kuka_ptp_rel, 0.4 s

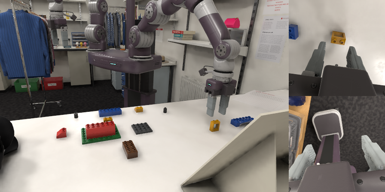R joints -4 -13 15 124 0 53 4, 305 -170 270, 0 0 -100, 0 -100 0, 94. L joints 78 47 8 84 0 40 -18, 161 648 76, 0 0 -100, 86 -51 0, 44. Torso joints 846. Base. Camera 827 843 364, -73 -59 -34, -64 77 3

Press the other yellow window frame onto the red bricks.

L: PTP_REL {A1 -0.19, A2 0.70, A3 0.05, A4 -0.54, A5 0.00, A6 -0.21, A7 0.19}
